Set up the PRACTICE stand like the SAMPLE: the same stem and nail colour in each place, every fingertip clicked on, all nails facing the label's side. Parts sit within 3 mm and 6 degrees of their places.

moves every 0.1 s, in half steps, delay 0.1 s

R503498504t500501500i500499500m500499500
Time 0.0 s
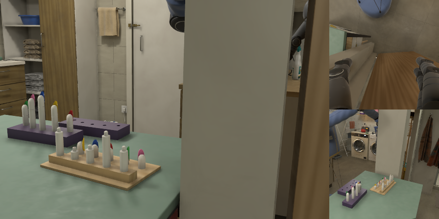C512 R603516480500600500599500483152t500408677i515590678m485590678e507403526

R499500513500496500500t500509500i500491500m500491500
R493502528500488500500t500512500i500488500m500488500
R483504550500480500500t500511499i500489499m500489499
R475506568500472500500t500508499i500491499m500491499
R467508575500466500500t500506500i500496500m500496500e455488516
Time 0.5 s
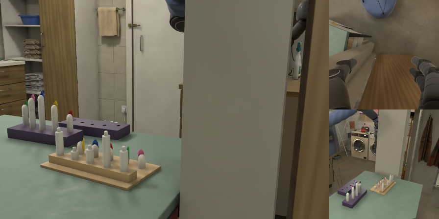C512 R600517488500600500600500495133t500421677i515577678m485577678e502402527

R462508575502464501500t500500502i500497501m500497501
R460508570502466501500t500514503i500485502m500485502
R460508561502470501500t500501500i500499500m500499500
R465506546502478501500t500501499i500499500m500499500
R477504531502484501500t500495498i500506499m500506499
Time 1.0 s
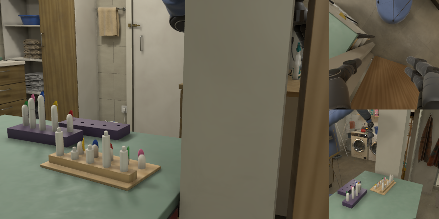C512 R588520506500600500597500526115t500430678i515568679m485568679e489399532

R490500517
R498498508
hold
R502498501500500500500
hold
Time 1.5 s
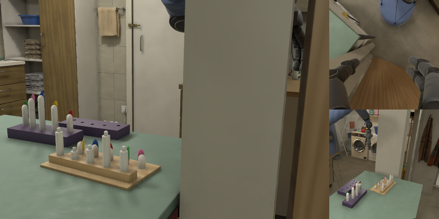C512 R586520509500600500595500531122t500427677i515571679m485571679e485399534

B500500495
B500500483
B500500467
B500500453
B500500442
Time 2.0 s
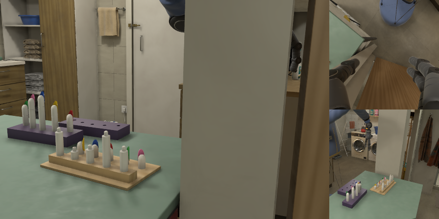C512 R575520510500600500597500524122t500427677i515572678m485572678e479399539

B500500436
B500500434
B500500437
B500500445
B500500456
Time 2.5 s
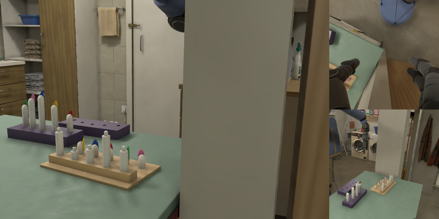C512 R541520516500600500600500500122t500426677i515572678m485572678e455399567

B500500470
B500500487
hold
hold
hold
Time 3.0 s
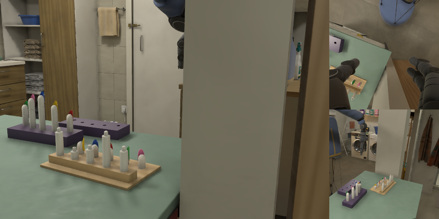C512 R532520519500600500600500493122t500426677i515572678m485572678e448399580

hold
R485498491500494500500t500505500i500498500m500498500
R465498475500486500500t500514500i500489500m500489500
R444498460500476500500
R431498450500470500500i500489500m500489500e485500513
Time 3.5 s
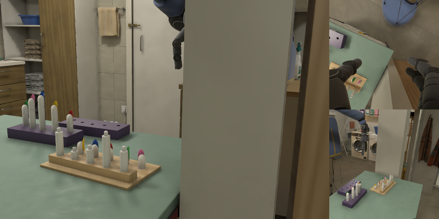C512 R528520516500600500600500498114t500432677i515568678m485568678e446400581

R424498440499466502500i500489500m500489500e490498511
R426496436499466502500t500502500i500489500m500489500e496500505
R428496433499466502500t500505500i500489500m500489500e500502500
R429496431497466501500t500508500i500488500m500488500e505500494
R432496428496466503500t500509500i500488500m500488500
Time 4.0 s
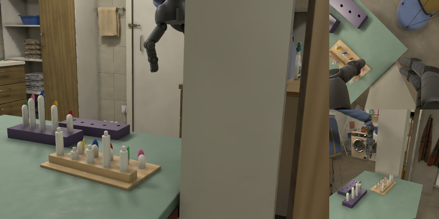C512 R505520498501600501595499532084t500443677i515549678m485549678e444400583

R434496425496466503500t500508500i500488500m500488500
R438498424499466502500t500511500i500495500m500495500
R440496421499466502500t500512500i500494500m500494500e533506467
R445498419496466503500t500512500e539506463
R448502418496466503500t500504499i500494499m500494499e543514456
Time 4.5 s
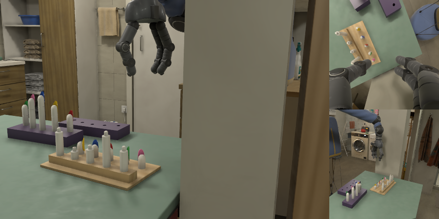C512 R488520479501600501581498559058t500457677i515538679m485538679e449400577

R451508417499466502500t500515496i500485497m500485497e546524449
R454516414497466501500t500506499i500496499m500496499e539544441
R458530416496466503500t500500501i500503501m500503501e528566436
R463544423496468503500e522580435
R477558441497476501500e518578442
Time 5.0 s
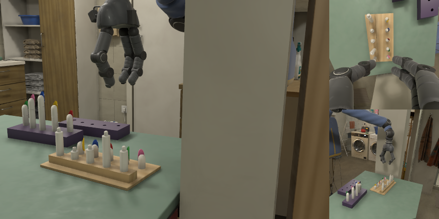C512 R473524455501600501557499582038t500469676i515529677m485529677e460409563

R487562461499486502500i500502500m500502500e516566457
R498550481
R503534495e494542484
R504516500
R504504502497500501500
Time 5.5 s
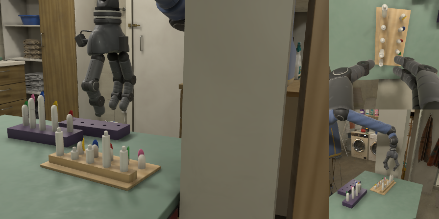C512 R469539445500600501547499588046t500465677i515534678m485534678e462423554

hold
hold
hold
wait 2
R503496504
hold
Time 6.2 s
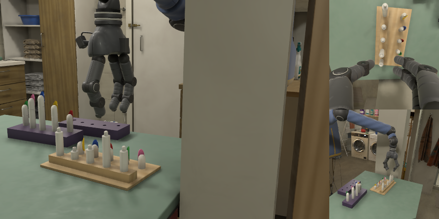C512 R469539445500600500547500588046t500465677i515534678m485534678e461424554

hold
hold
R494510493t500509500i500491500m500491500
R487530485t500512500i500488500m500488500
R489562486t500512500i500488500m500488500
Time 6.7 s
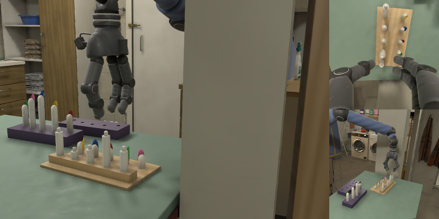C512 R468540445500600500547500588043t500467677i515532678m485532678e461425554

R496586494t500504499i500497499m500497499e491580472
R500588500t500503500i500497500m500497500e486580478
R502576501t500503499i500498499m500498499e493564481
R504554502499500502500t500506498i500495499m500495499e500548487
R505532503t500505500i500495500m500495500
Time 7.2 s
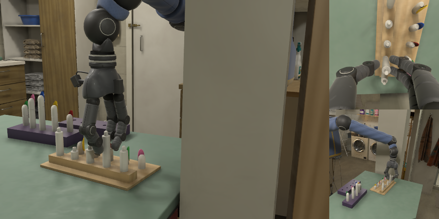C512 R466561443500600501547499588021t500478676i515522678m485522678e459441549

R505514503t500503501
R502502501t500502501i500497501m500497501
Rt500504500i500496500m500496500
R502498501t500505500i500495500m500495500
Rt500499500i500498500m500498500
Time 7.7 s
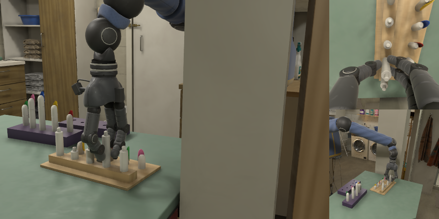C512 R466566443499600500547500588009t500484677i515516678m485516678e459444549

Rt500502499i500498499m500498499
Rt500505497i500496498m500496498
Rt500508497i500495498m500495498
hold
Ri500495498
Rm500495498
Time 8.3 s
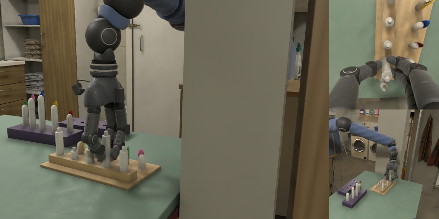C512 R466566443499600500547500588006t500485676i515514678m485514678e459444549

hold
R504494502
R504478502
R501458503
R499440513
R496432527
R486438558503498499500
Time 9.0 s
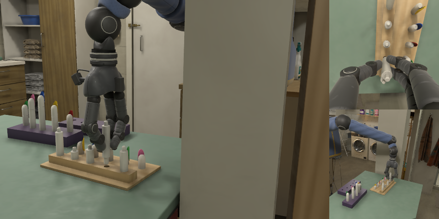C512 R466560443499600500547500588006t500485676i515514678m485514678e458439551

R478454585503496499500
R471470599501496498500
R470484605503496499500e426468573
R472494606503496499500e434474570
R475498605503496499500
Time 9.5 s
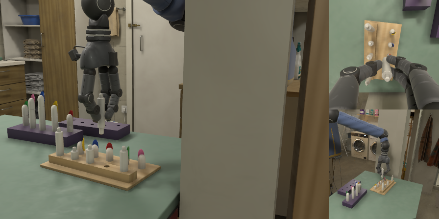C512 R459548466499600500544500590006t500485676i515514678m485514678e439426569

R473500604503496499500
R470498605503496499500
R472498606504494500500
R472498606e452488574
R473498604503496499500
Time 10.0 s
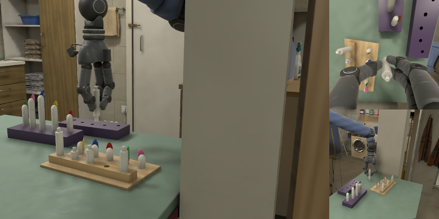C512 R451547495499600501540500592006t500485676i515514678m485514678e421421592

R472498606503496499500
R470502605503496499500
R473506600503496499500e460502581
R480524581504496502500
R486542558e466542535
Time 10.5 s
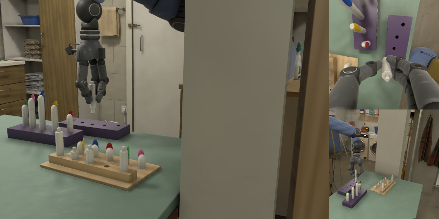C512 R442548524500600501536499593006t500485676i515514678m485514678e408419617

R495544529e465564517
R499536511503500499500
R502518501
R504502500
hold
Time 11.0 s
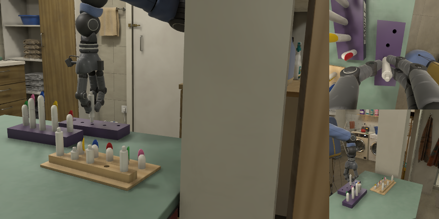C512 R440558532500600503535497594006t500485676i515514678m485514678e402428621

hold
R503500499
R505504498
R505512498
R504520500
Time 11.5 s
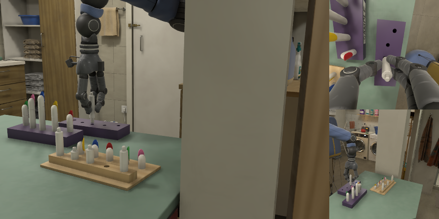C512 R440559532499600503535497593006t500485676i515514678m485514678e402429620

R502522501
R502520501
R502510501
hold
hold
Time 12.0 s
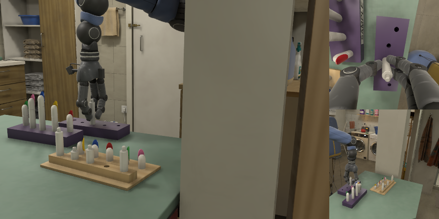C512 R440565532499600503535497594006t500485676i515514678m485514678e401432619

hold
hold
Rt500503499i500497499m500498499
R504496500t500499500i500499500m500499500
Rt500498500i500502500m500502500
Rt500497500i500503500m500503500
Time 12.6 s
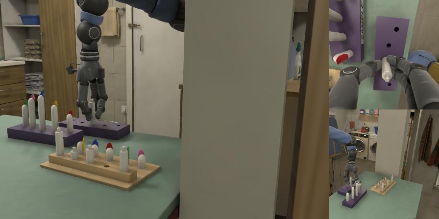C512 R440564532499600503535497593007t500485676i515515678m485514678e401432619

Rt500497500i500504500m500504500
hold
hold
Rt500499500
hold
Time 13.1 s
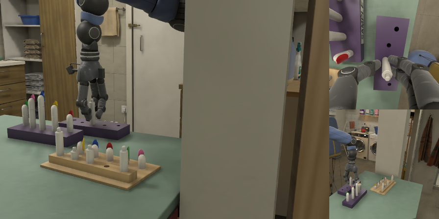C512 R441564532499600503535497594015t500481676i515519678m485518678e401432619

R502488501t500495500i500504500m500505500
R502472501t500495500i500505500
R504450502
R504428502t500498500e506464520
R502414496e509458518
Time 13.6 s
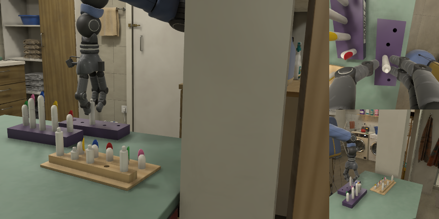C512 R440559532500600503535498594024t500476676i515523678m485523678e402429621

R501408483500500500500e515456509
R499422460e523462484
R496454423500502500500e529482447
R494482400500504500500e532500422
R491496392499504502500e535510417
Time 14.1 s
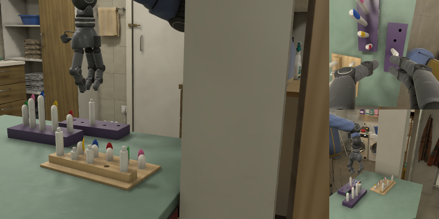C512 R440539522500600502536498593026t500475676i515524678m485523678e407418618

R490498394497504501500e537514418
R491496396497504501500e540514419
R493496397e544518417
R494498395496504503500e549520415
R491502392495504502500e552526414
